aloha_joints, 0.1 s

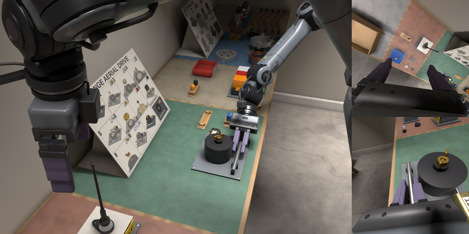R joints 78 70 -125 114 -15 24 -141, 340 -181 37, 1 82 -57, 100 -1 0, 19. L joints 144 -9 128 85 71 49 43, 525 392 436, 11 -5 -99, 33 -94 8, 94. Torso joints 537. Base. Camera 259 680 750, 28 -78 -57, -95 -33 -1
[2.521, -0.154, 2.231, 1.481, 1.243, 0.852, 0.751, 1.00, 1.367, 1.220, -2.176, 1.994, -0.255, 0.412, -2.463, 0.20, 0.537, 0.000, 0.000, 0.000]

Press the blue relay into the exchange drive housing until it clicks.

[2.521, -0.154, 2.231, 1.482, 1.243, 0.852, 0.751, 1.00, 1.402, 1.254, -2.161, 2.035, -0.297, 0.408, -2.448, 0.20, 0.537, 0.000, 0.000, 0.000]
